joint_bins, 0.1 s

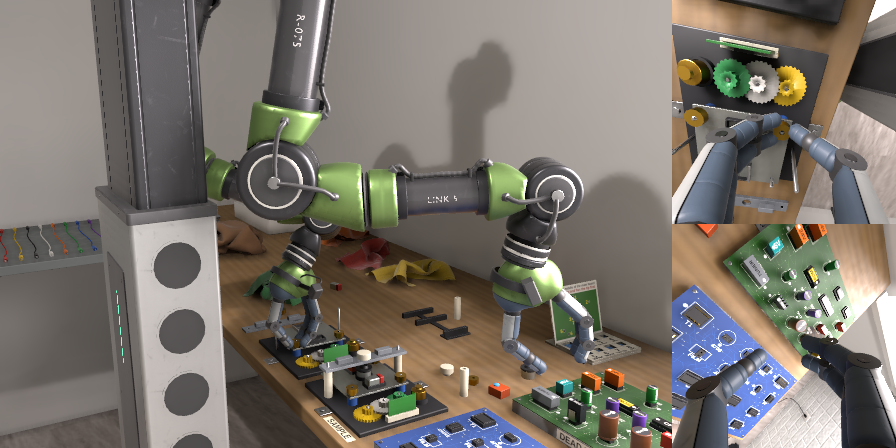R joints 31 -19 112 2 -109 2, 329 -364 948, 35 -20 -91, 76 -51 41, 37, tips 0 -28 145, 12 27 146, -12 26 146. L joints -37 -27 97 25 -101 39, 151 110 841, 1 0 -100, -100 -7 -1, 9, tips 0 14 144, 12 -11 146, -12 -13 146. Torso joints 826. Base. Camera -331 -967 1330, 46 86 -22, 88 -47 -2

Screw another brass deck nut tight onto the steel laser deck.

128 128 128 128 128 128 74 128 128 128 128 128 128 128 128 128 127 128 128 128 129 130 0 128 132 129 128 125 129 128 126 128 128 128 128 128
